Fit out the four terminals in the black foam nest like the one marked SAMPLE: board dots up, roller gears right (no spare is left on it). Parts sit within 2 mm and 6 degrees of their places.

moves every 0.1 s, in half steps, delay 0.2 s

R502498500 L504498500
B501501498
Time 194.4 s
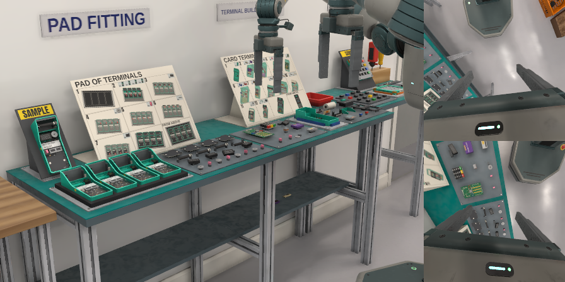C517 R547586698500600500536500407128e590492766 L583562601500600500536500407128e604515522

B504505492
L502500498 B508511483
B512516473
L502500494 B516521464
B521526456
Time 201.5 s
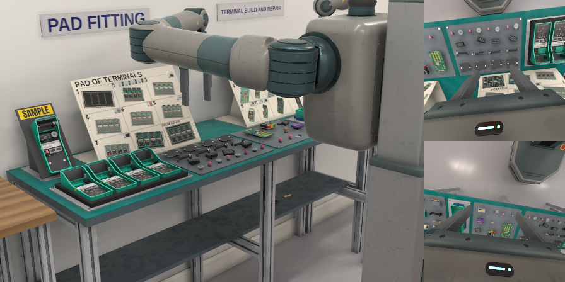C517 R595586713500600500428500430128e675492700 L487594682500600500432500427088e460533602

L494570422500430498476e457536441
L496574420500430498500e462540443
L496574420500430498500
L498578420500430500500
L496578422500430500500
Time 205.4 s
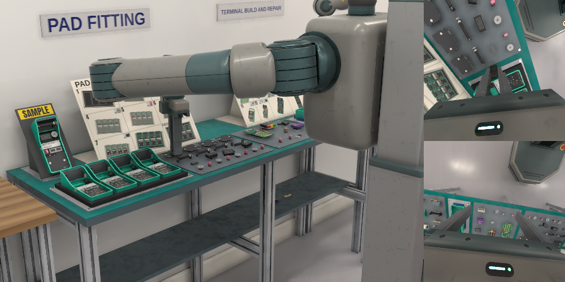C517 R595586713500600500428500430128e675492700 L469625646500600499546499411019e441552567

L416498472500466502500
L436502479500474502500e494496476
L459502487e497496488
L477500492500492500500e497494490
hold
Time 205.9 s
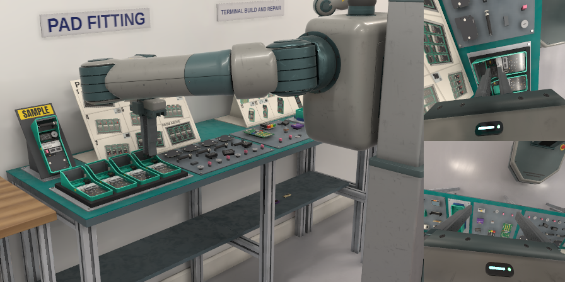C517 R595586713500600500428500430128e675492700 L450624640500600500566500425019e438550557

hold
hold
L502498498
hold
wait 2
L502500500
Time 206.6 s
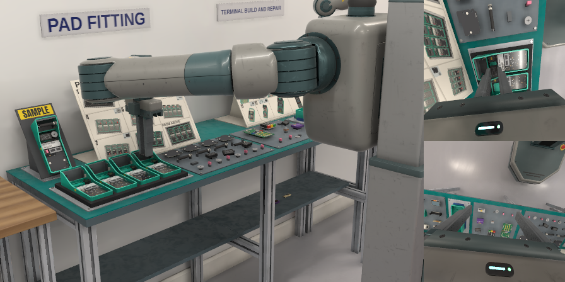C517 R595586713500600500428500430128e675492700 L448624640500600500568500427019e437549555

hold
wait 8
L502508498
L502518500
L502526500
L500526500502498500500
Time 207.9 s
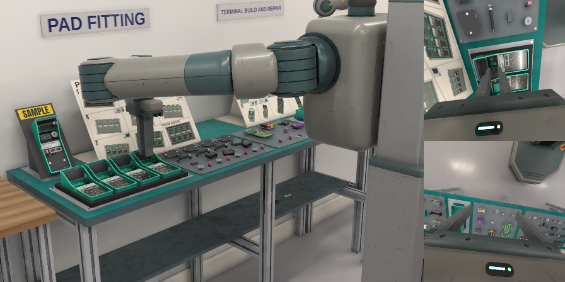C517 R595586713500600500428500430128e675492700 L449624640500600500568500427019e437550556

L500522500
L500518498
hold
hold
hold
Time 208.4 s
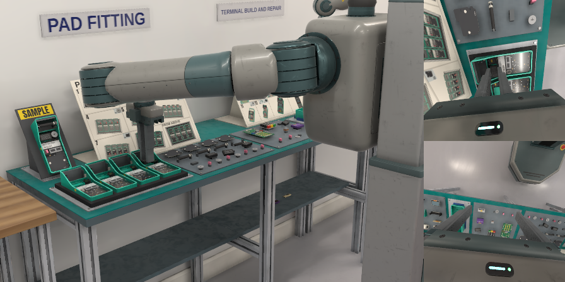C517 R595586713500600500428500430128e675492700 L449629640500600500568500427019e438552556

hold
L502500498500500500510
L502500498500500500508
hold
L500498498
